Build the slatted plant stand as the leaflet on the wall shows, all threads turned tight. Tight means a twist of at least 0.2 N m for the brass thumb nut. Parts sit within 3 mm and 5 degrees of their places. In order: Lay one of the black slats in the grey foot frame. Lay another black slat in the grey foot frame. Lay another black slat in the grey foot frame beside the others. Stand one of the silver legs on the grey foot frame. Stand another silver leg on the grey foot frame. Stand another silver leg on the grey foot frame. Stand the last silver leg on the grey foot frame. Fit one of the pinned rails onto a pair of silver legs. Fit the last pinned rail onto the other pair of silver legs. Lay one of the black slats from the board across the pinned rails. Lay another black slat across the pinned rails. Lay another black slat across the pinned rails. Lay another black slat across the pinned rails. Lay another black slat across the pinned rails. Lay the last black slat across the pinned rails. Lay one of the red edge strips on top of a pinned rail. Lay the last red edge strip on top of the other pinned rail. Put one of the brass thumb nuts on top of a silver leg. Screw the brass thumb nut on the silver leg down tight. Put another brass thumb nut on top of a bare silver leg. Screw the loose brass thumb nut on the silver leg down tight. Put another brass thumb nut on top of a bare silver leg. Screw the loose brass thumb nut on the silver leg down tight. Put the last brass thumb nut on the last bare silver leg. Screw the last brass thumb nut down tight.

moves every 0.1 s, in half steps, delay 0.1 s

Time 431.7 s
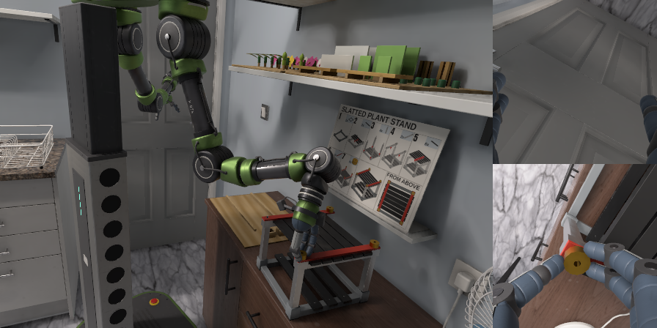C518 R540610421505600506560492579018t500482645i512517646m488518646e477572476 L381585737502588548426533442126t500575645i512426647m488426647e383554638

R499500498500476500500t500496500i500504500m500504500
R499500498500428500500i500504500
R502500499500384500500m500503500
R502500499500362500500t500498500i500502500m500502500
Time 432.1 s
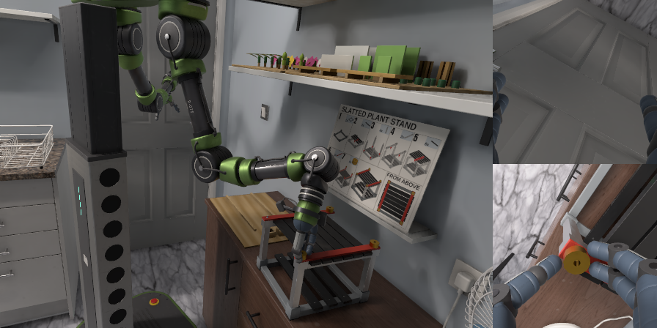C518 R541610421504600508542491590026t500478645i512521646m488521646e476573476 L381585737502588548426533442126t500575645i512426647m488426647e383554638

R501498497500354500500t500503500i500496500m500496500
R501498497499352498500
R501498497499378498500
R501500497497424497500i500499500m500499500
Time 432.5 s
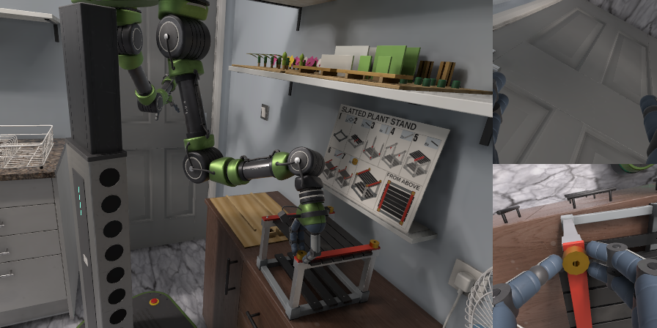C518 R541610421496600509459491591022t500480645i512519646m488519646e469575480 L381585737502588548426533442126t500575645i512426647m488426647e383554638

R498500496499492498500t500509497i500493498m500493498
R495500498500562500500t500515494i500488496m500489496
R495500498500614500500t500509497i500492498m500493498
R495500498500640500500
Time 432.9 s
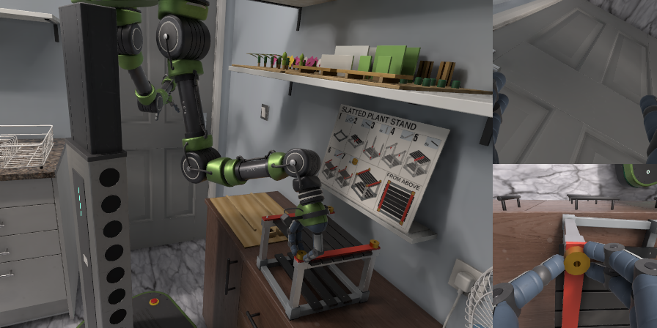C518 R541610421497600509468491594017t500483644i512517646m488516646e468575480 L381585737502588548426533442126t500575645i512426647m488426647e383554638

R497498497498648501500m500494498
R497498497498648501500t500509497i500493497m500493497
R497500497498622501500t500505499i500496499m500496499
R497500497498576501500t500500499i500499500m500500501
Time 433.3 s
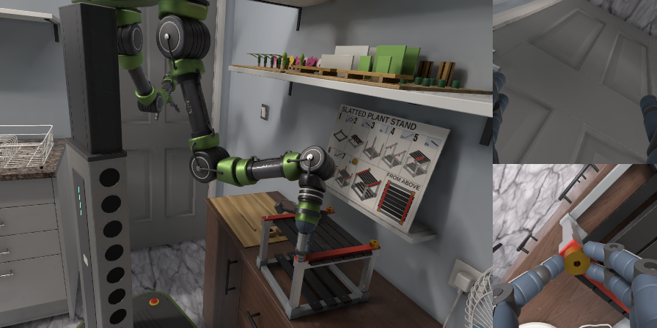C518 R541610421504600508542491590017t500483644i512517646m488516646e474574477 L381585737502588548426533442126t500575645i512426647m488426647e383554638

R499498498500534500500t500498500i500502500m500502500
Rt500497500i500503500m500503500
R499500498502476499500t500496500i500504500m500504499
R501500497500428500500
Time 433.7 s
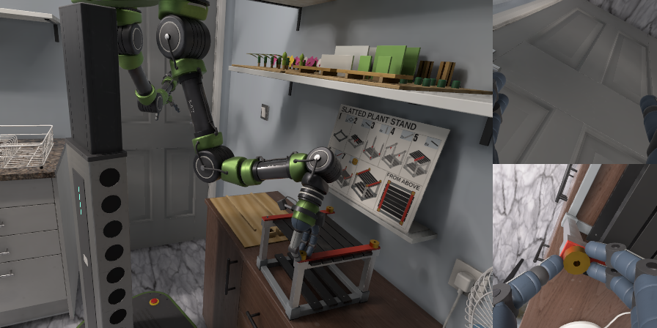C518 R541610421505600506562492578022t500480644i512519646m488519646e477572475 L381585737502588548426533442126t500575645i512426647m488426647e383554638

R501500497500384500500t500498500i500504500m500503500
R502500499500360500500t500498501m500503501
R499498498500354500500t500502501i500496500m500497501
R499498498499354498500i500496500
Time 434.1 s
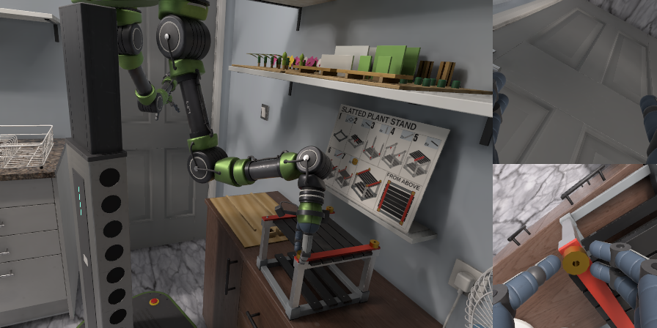C518 R541610421500600509501491600029t500477645i512523646m488523646e472574478 L381585737502588548426533442126t500575645i512426647m488426647e383554638

R501498497497378497500t500504500i500496500m500495500
R501500497497424497500t500500501i500499500m500499500
R498500496499492498500t500506499i500495499m500495499
R497500497500564500500t500512496i500490497m500490497
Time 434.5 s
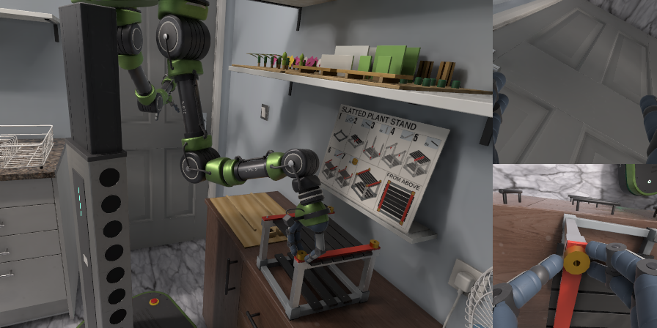C518 R541610421496600507443492581021t500480645i512519646m488518647e466576480 L381585737502588548426533442126t500575645i512426647m488426647e383554638

R497500497500614500500t500517493i500487495m500487495
R497500497500640500500t500513495i500490497m500490496
R497498497500646500500t500511496i500492497m500491497
R497498497500648500500t500509497i500493498m500492498
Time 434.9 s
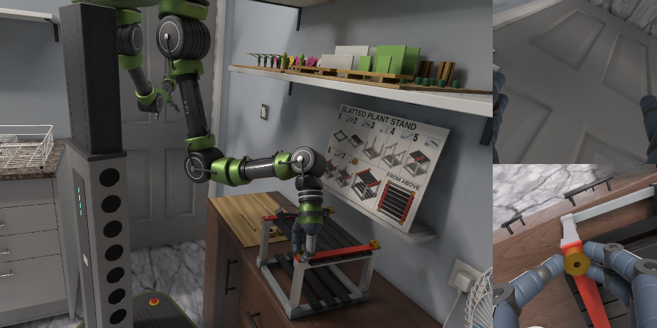C518 R541610421501600509500491600016t500483644i512516646m488516646e470575479 L381585737502588548426533442126t500575645i512426647m488426647e383554638

R497498497499624503500t500505499i500496499m500496499
R497498497499578503500t500501500i500499500m500499500
Rt500499500i500501500m500501500
R497500499501510502500t500498500i500503500m500503500
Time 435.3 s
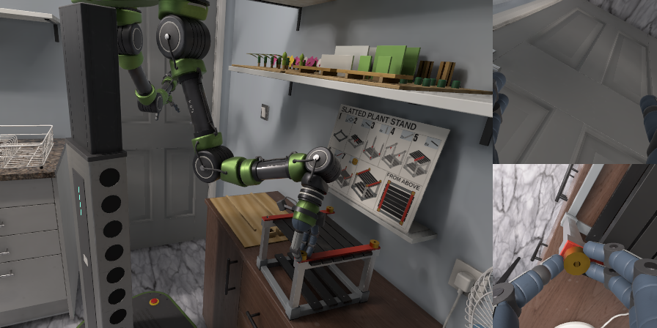C518 R541610421505600506561492579019t500481645i512517646m488518647e477572475 L381585737502588548426533442126t500575645i512426647m488426647e383554638

Rt500496499i500504499m500504499
hold
hold
Rt500498501i500503501m500503501
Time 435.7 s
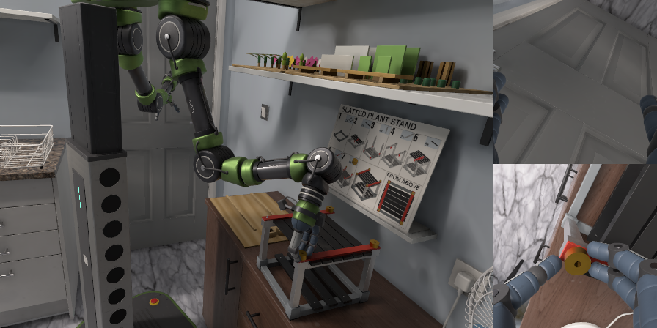C518 R540610421505600507562492578026t500478644i512521645m488521646e477572475 L381585737502588548426533442126t500575645i512426647m488426647e383554638

R499498498500492500500t500498501
R499498498500452500500t500498501
R502500499500404500500
R502500499499370498500i500501500m500501500
R502500499499356498500t500504500i500496500m500495500
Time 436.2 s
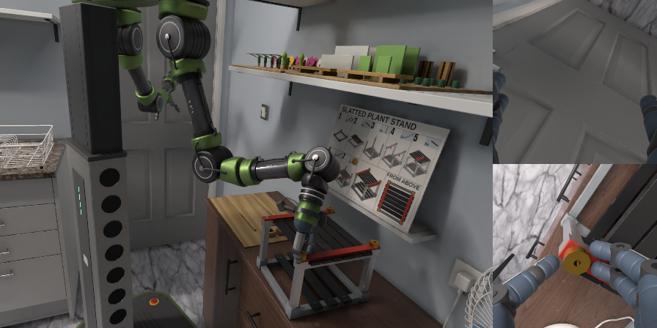C518 R541610421503600508542491590030t500476645i512523646m488523647e475573477 L381585737502588548426533442126t500575645i512426647m488426647e383554638

R499498498499354498500
R501498497499360498500t500504500i500495500m500495500
R500498496499400498500i500499500
R500500496499454498500t500509497i500494498m500493498
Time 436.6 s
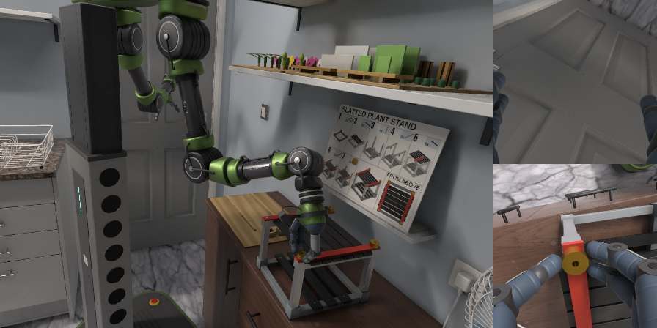C518 R541610421496600508460491591023t500479645i512519646m488519647e468575480 L381585737502588548426533442126t500575645i512426647m488426647e383554638

R498500496499530498500t500516494i500488496m500487495
R495500498500592500500t500510497i500492498m500492497
R495500498500630500500t500508498
R495498498498644501500t500507498i500495499
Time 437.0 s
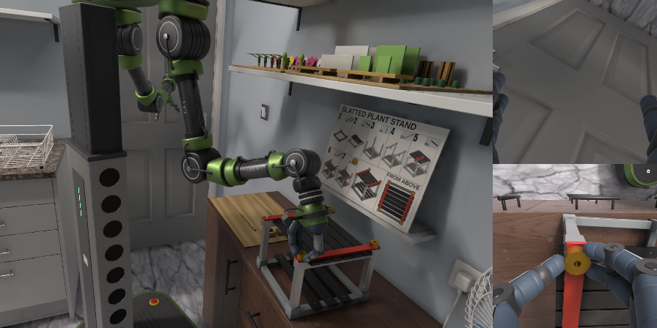C518 R541610421498600509469491595017t500483644i512517646m488517646e469575480 L381585737502588548426533442126t500575645i512426647m488426647e383554638

R495500498498648501500
R497498497498640501500t500506498i500496499m500495499
R497498497498600501500t500502499i500498499m500498499
R499500498500554500500t500499500i500501500m500501500
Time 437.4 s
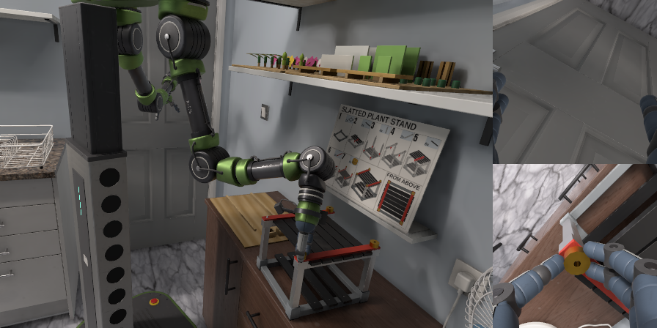C518 R540610421505600507550492586018t500482645i512517646m488517646e476573476 L381585737502588548426533442126t500575645i512426647m488426647e383554638

R499500498t500498500i500502500m500502500
R499500498500498500500t500497500i500503500m500503500
R499500498500452500500t500496500i500504500m500504500
R502500499500404500500i500504500
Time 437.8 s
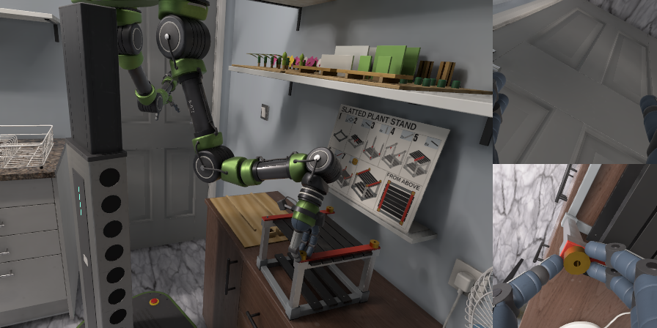C518 R541610421506600506561492578022t500480645i512519646m488519646e477572475 L381585737502588548426533442126t500575645i512426647m488426647e383554638

R502500499500370500500m500503500
R501498497500356500500t500503500i500496500m500496500
R501498497499354498500i500496500
R501498497499360498500
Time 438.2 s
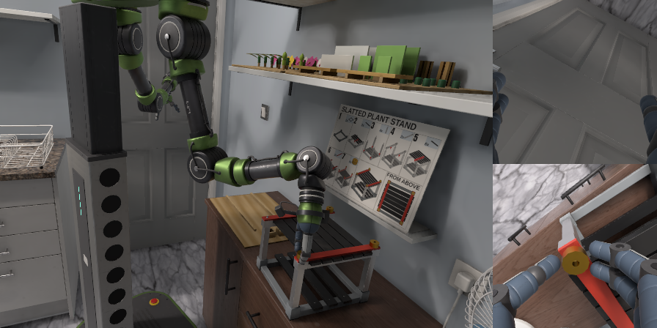C518 R541610421500600509501491600027t500477645i512522646m488522646e471574479 L381585737502588548426533442126t500575645i512426647m488426647e383554638

R501498497497400497500t500501500i500499500m500499500
R498500496497454499500t500508497i500494498m500494498
R498500496500530500500t500516494i500488496m500488496
R497500497502590499500t500517493i500486495m500486495
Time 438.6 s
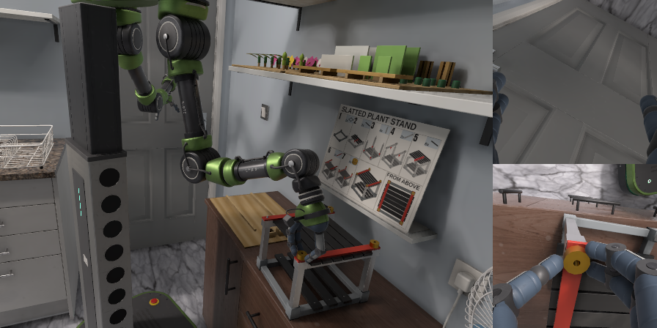C518 R541610421495600506442492581020t500481644i512518646m488518646e466576480 L381585737502588548426533442126t500575645i512426647m488426647e383554638

R497500497500630500500t500515494
R495498498498644501500t500513495i500489496m500488496
R495498498498648501500m500489496
R495498498498642501500t500509497i500492498m500492497
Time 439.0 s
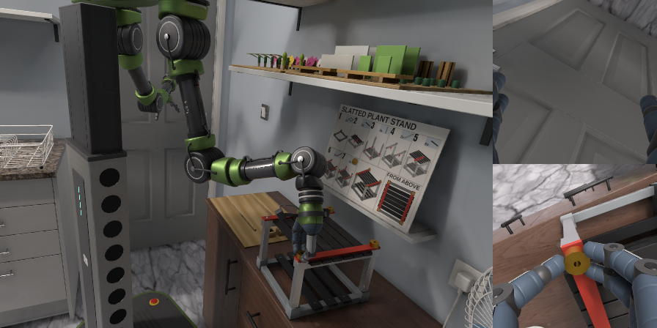C518 R541610421501600509511491599016t500483644i512516646m488516646e473574478 L381585737502588548426533442126t500575645i512426647m488426647e383554638

R497498497498602501500t500503499i500497499m500497499
R499498498501554502500t500499500i500501500m500501500
R499498498501518502500t500498500i500502500m500502500
R499500498500496500500t500497500i500503500m500503500
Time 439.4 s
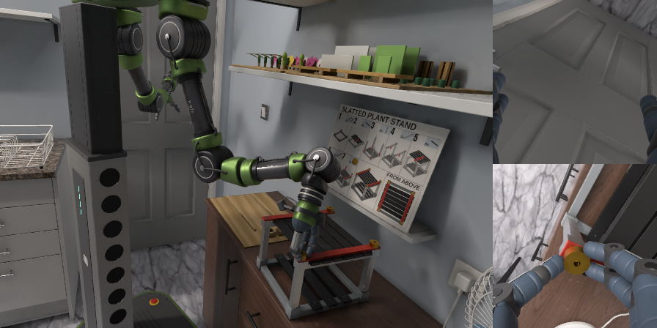C518 R541610421505600506561492578019t500481644i512517646m488517646e477572475 L381585737502588548426533442126t500575645i512426647m488426647e383554638

R499500498500452500500t500497500i500503500m500503500
R502500499500404500500i500503500
R502500499500370500500i500503500m500503500
R501498497500356500500t500501501i500497500m500497500
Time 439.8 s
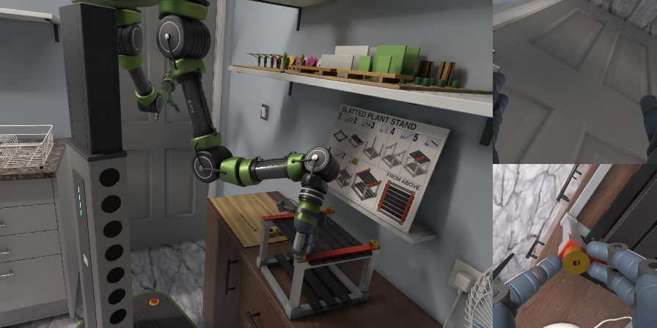C518 R541610421503600508542492590025t500479644i512520646m488520646e475573477 L381585737502588548426533442126t500575645i512426647m488426647e383554638

R499498498499354498500t500502501
R501498497499360498500
R501500497498400496500t500499500i500501500m500500501
R500500496499454498500t500506498i500496499m500496499
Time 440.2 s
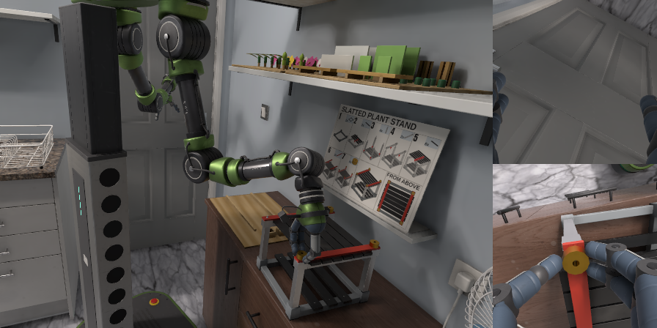C518 R541610421496600508452491587021t500480645i512518646m488518646e467576480 L381585737502588548426533442126t500575645i512426647m488426647e383554638

R497500497499530498500t500512496i500491498m500491497
R497500497500592500500t500517493i500486495m500486494
R495500498500630500500t500515494i500488496m500488495
R497498497500644500500t500514495m500489496
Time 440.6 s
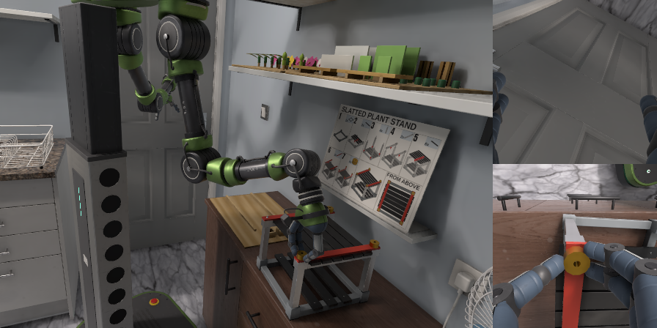C518 R541610421497600508459491591017t500483644i512517646m488516646e467575480 L381585737502588548426533442126t500575645i512426647m488426647e383554638

R495498498498648501500t500513495
R497498497499642503500t500510497i500492498m500492498
R497498497499602503500t500503499i500497499m500497499
Rt500499500i500501500m500501500
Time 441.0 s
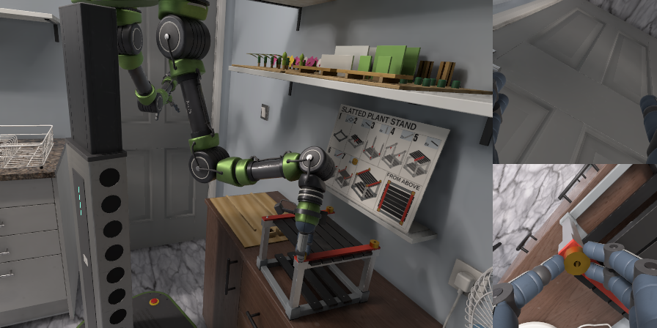C518 R541610421505600507550491586017t500483644i512517646m488516646e476572476 L381585737502588548426533442126t500575645i512426647m488426647e383554638

R497498499500518500500t500498500i500502500m500502500
Rt500497500i500503500m500503500
Rt500497500i500503500m500503500
R499500498
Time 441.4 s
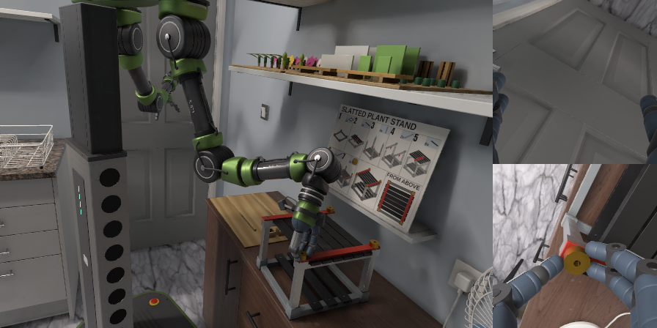C518 R541610421505600506562492578022t500480644i512519646m488519646e477572475 L381585737502588548426533442126t500575645i512426647m488426647e383554638

Rt500498500i500503500m500503500
Rt500498501i500503500m500503500
R499500498500474500500t500498501m500503500
R499500498500428500500t500498501
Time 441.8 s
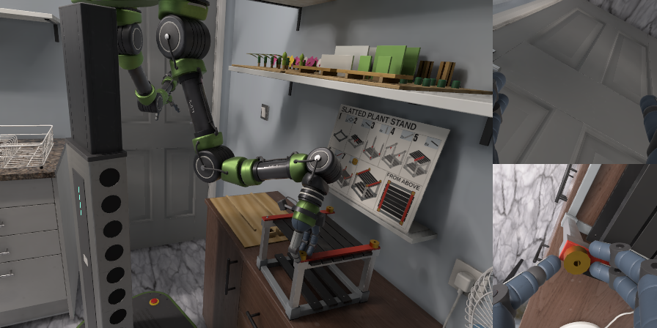C518 R541610421505600507559492580029t500477645i512523646m488523646e477572475 L381585737502588548426533442126t500575645i512426647m488426647e383554638

R502500499500386500500
R500500500500362500500t500499500
R501498497499354498500t500505500i500496500m500496500
R501498497499352498500t500505500
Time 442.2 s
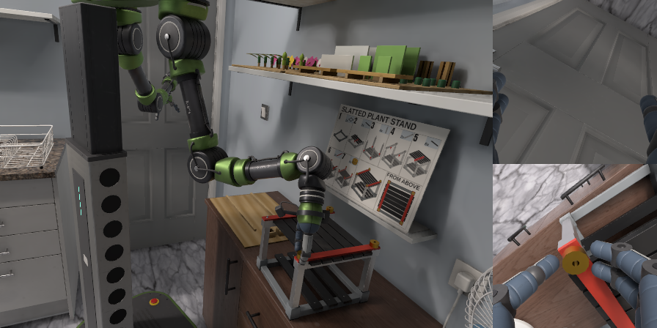C518 R541610421500600509502491600031t500476645i512523646m488524646e472574478 L381585737502588548426533442126t500575645i512426647m488426647e383554638

R501500497497378499500m500496500
R500500496497424499500t500503500i500496500m500496500
R498500496499492498500t500505498i500497499m500497499
R497500497500564500500t500513495i500491497m500491497
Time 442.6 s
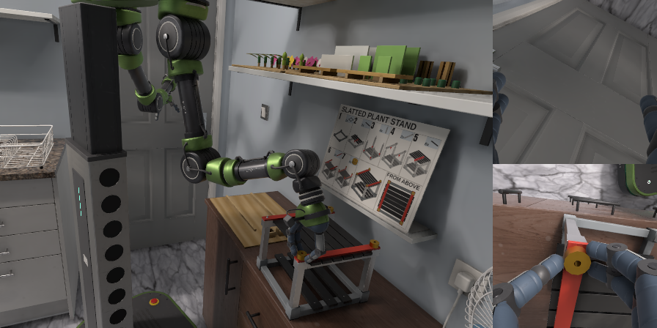C518 R541610421495600507441492581021t500481645i512519646m488519646e467576480 L381585737502588548426533442126t500575645i512426647m488426647e383554638

R495500498500614500500i500491497m500491497
R495498498500640500500
R495498498500646500500t500509497i500493498
R497498499498648501500t500510497i500492498
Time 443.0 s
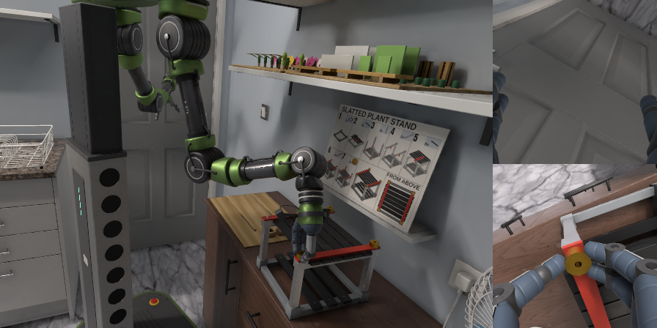C518 R541610421500600509500491600017t500483644i512517646m488518646e470575479 L381585737502588548426533442126t500575645i512426647m488426647e383554638

R497498497499624503500t500505498i500496499m500496499
R499498498499578503500t500500499i500500499m500501500
R499498498t500498500i500502500m500502500
R497498499500510500500t500498500i500503500m500503500
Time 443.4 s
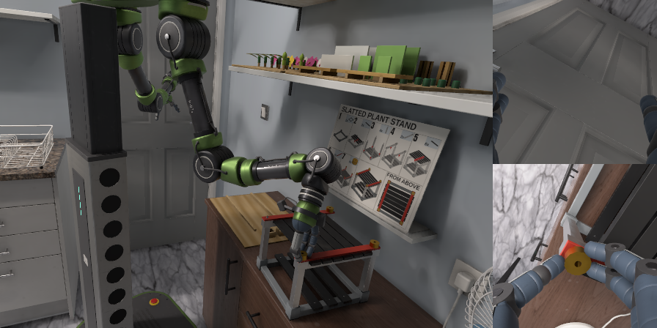C518 R541610421505600507561492579020t500482644i512518646m488519646e477572475 L381585737502588548426533442126t500575645i512426647m488426647e383554638

R497498499500476500500t500497500i500504500m500503500
R499498498500428500500
R501500497500384500500t500497500
R502500499500362500500t500497501i500502501m500502501
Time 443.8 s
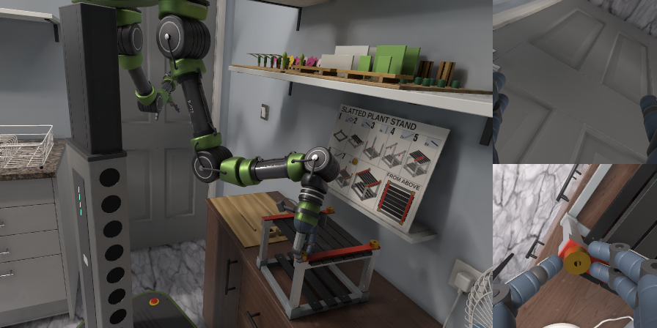C518 R541610421503600508533491594026t500479644i512522646m488522646e474573477 L381585737502588548426533442126t500575645i512426647m488426647e383554638

R501500497499354498500t500502501i500497501m500496500
R499500498499352498500
R499500498497378499500i500496500m500495500
R501498497497424499500m500499500
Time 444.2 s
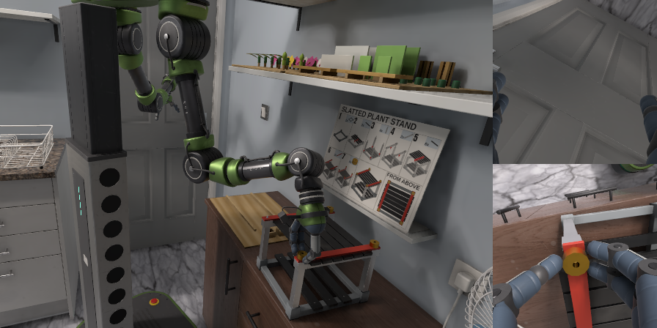C518 R541610421496600508452491587022t500480645i512519646m488519646e467576480 L381585737502588548426533442126t500575645i512426647m488426647e383554638

R499498498499492498500t500508497i500494498m500494498
R497500497500564500500t500511495i500492497m500492497
R495500498500614500500t500505498i500497499m500496499
R497500497500640500500t500505498i500497499m500495498
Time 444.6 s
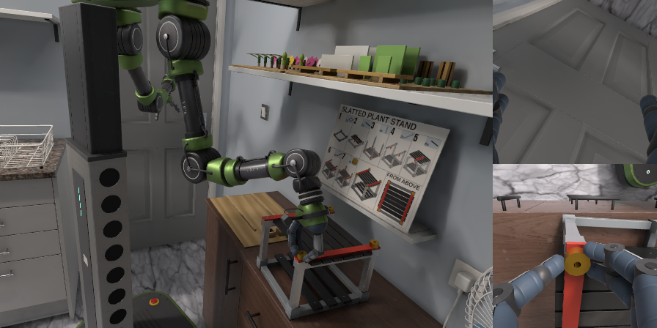C518 R541610421496600508460491591017t500483644i512517645m488518646e467576480 L381585737502588548426533442126t500575645i512426647m488426647e383554638

R497498497500646500500t500506498i500496499m500493498
R497498497498648501500t500509497i500494498m500492497
R497498497498624501500t500504499i500497499m500496499
R498498496498578501500t500499500i500501500m500501500
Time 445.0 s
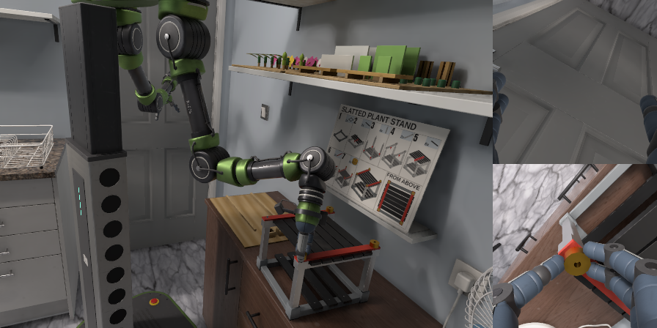C518 R541610421504600508542491590017t500483644i512517646m488518646e474574477 L381585737502588548426533442126t500575645i512426647m488426647e383554638

Rt500498500i500502500m500502500
R497498499501510502500t500497500i500503500m500503500
R497498499501476502500t500497500i500503500m500503500
R499500498500428500500
